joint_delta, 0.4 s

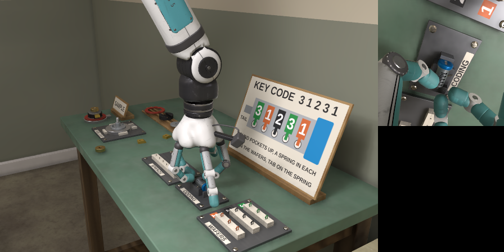R joints 11 60 90 0 31 -150, 613 -108 35, 0 0 -100, -75 66 0, 18, tips 0 -18 132, 112 -36 130, 10 14 132, -10 14 133, -111 -36 131. Torso joints 807. Base. Camera 173 -657 426, 57 74 -36, 80 -61 0

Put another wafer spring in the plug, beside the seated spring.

R500495503500501500501t500500500i501499499m500500500r500500500l497499497 B500500500
